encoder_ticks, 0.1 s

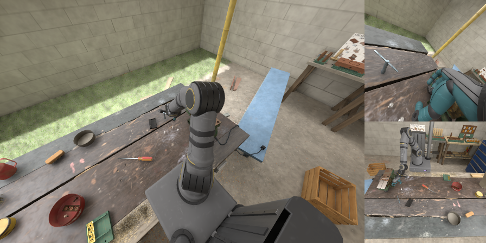R joints 50 25 32 123 -91 31 121, 451 -199 925, 9 4 -100, 46 -89 1, 30, tips 13 10 91, 13 69 91, 6 36 62. Torso joints 594. Base. Head -38 52. Camera -1 111 1560, 49 -39 -78, -62 -78 0
2615,2337,2407,3446,1007,2400,3428,30,13,10,91,13,69,91,6,36,62,594,0,0,2048,1612,2634

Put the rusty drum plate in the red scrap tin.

2705,2259,2388,3427,1170,2374,3359,30,12,10,91,13,69,91,6,36,62,594,0,0,2048,1613,2634
